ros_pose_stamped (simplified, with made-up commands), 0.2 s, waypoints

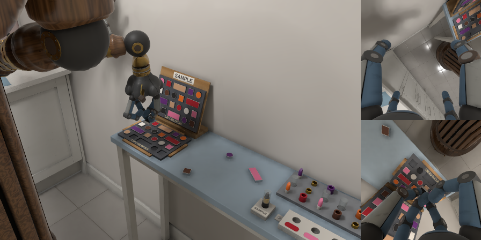R 467 -139 131, 10 -3 -99, 25 97 -1, 7, tips 0 -9 179, 34 0 132, 0 17 178, 17 0 149. L 642 258 329, 0 0 -100, 0 -100 0, 195, tips 0 110 179, 110 0 179, 0 -110 179, -110 0 179. Base. Camera -353 -693 709, 76 39 -52, 46 -89 0
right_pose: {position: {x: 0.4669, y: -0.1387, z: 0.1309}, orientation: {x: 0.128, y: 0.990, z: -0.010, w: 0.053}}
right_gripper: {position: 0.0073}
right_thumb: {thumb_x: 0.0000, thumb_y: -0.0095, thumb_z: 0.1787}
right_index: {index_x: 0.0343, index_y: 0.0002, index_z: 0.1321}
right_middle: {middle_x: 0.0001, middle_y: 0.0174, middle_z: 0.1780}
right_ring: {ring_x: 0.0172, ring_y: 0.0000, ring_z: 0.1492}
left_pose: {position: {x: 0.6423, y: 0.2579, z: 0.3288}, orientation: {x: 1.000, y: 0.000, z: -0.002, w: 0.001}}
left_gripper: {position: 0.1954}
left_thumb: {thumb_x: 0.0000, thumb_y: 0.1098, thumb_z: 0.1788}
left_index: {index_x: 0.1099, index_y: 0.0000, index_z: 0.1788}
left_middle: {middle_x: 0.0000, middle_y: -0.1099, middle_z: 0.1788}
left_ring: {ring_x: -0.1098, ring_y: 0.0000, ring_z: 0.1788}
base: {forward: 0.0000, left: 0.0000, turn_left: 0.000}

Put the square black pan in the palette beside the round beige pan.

right_pose: {position: {x: 0.4733, y: -0.0926, z: 0.1121}, orientation: {x: 0.127, y: 0.990, z: -0.008, w: 0.053}}
right_gripper: {position: 0.0000}
right_thumb: {thumb_x: 0.0000, thumb_y: -0.0044, thumb_z: 0.1759}
right_index: {index_x: 0.0347, index_y: 0.0002, index_z: 0.1322}
right_middle: {middle_x: 0.0001, middle_y: 0.0091, middle_z: 0.1734}
right_ring: {ring_x: 0.0171, ring_y: 0.0000, ring_z: 0.1493}
left_pose: {position: {x: 0.6422, y: 0.2577, z: 0.3287}, orientation: {x: 1.000, y: 0.000, z: -0.001, w: 0.000}}
base: {forward: 0.0000, left: 0.0001, turn_left: 0.000}
